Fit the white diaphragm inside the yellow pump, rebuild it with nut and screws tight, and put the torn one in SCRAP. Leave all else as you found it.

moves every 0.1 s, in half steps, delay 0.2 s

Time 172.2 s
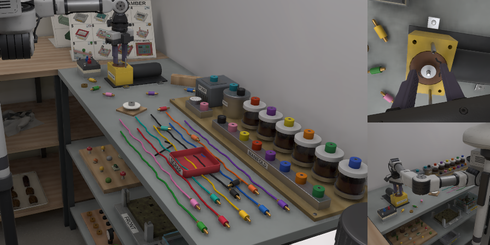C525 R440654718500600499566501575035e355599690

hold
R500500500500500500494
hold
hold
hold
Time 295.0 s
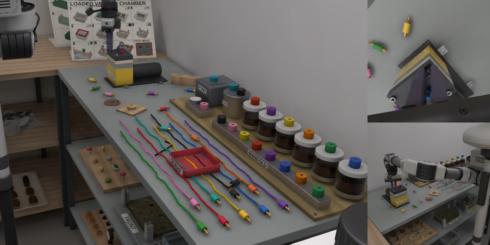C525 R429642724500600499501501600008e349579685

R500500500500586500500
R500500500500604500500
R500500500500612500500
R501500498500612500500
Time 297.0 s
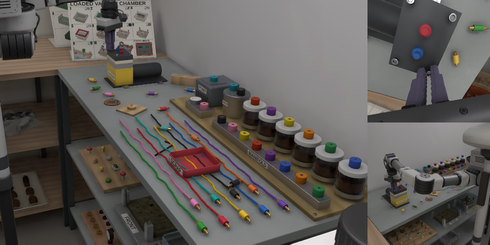C525 R429642724500600499434499425008e349595688

R499502502500612500500
R499502502500612500500
R499502502502610501500
R499502502500606500510
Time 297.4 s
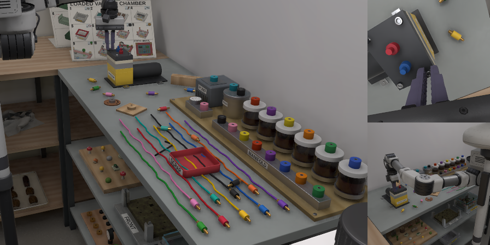C525 R429642724500600499401500488008e349596688

R499502502500588500508
R500502500501562498500
R502502501501532498500
R502500501500512500500e504506502
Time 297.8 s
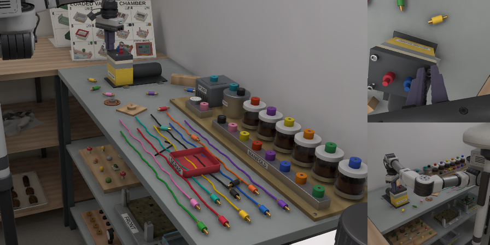C525 R429642724500600499420501559012e349597688

hold
hold
hold
hold
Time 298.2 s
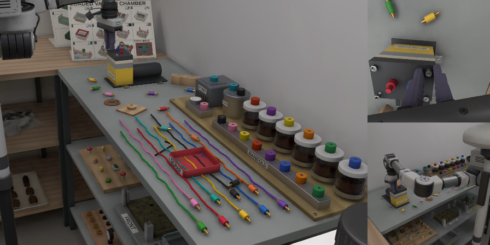C525 R429642725500600499430501571016e349598688

R498500499502462501500
R500500500500422500500
R500500500500400500500
R500500500500394500500
R500500500500390500500
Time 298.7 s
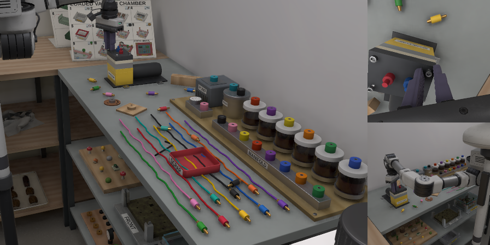C525 R429642724500600499413500548016e349597688

R500498500500388500500
R500498500500388500500
R500500500500388500500
R500502500500388500500
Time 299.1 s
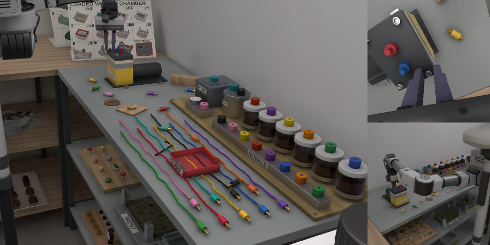C525 R429642724500600499409500460016e349595688

R500500500500390500500e498498499
R500500500500390500500
R500500500500388500500
R500500500500388500500
